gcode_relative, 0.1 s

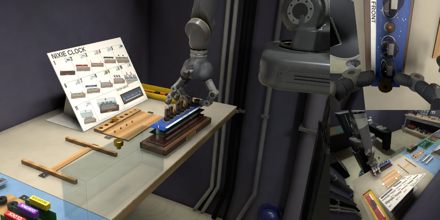R 386 -134 88, 0 0 -100, 97 -26 0, 30, tips 0 -28 157, 30 100 174, 0 25 160, -30 99 174. Base. Camera 135 1078 541, 27 -89 -36, -95 -30 3

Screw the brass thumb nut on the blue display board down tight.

G91 G1 X-8.8 Y0.5 Z0.3 A0.0 B0.0 C0.0 S30.3
M100 (index) 0.0 3.3 -1.9
M100 (ring) 0.0 3.0 -2.8
